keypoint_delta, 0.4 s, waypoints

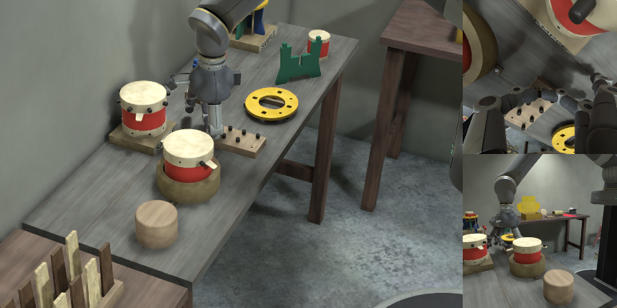R -17 989 1463, -1 100 2, -21 -2 98, 3, tips 0 -15 157, 30 103 173, 0 11 159, -30 102 173. Camera 1021, 2 58 81, 100 -3 0

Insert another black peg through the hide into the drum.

R512477484500500503502500494t500512494i500496502m500481489r500494503
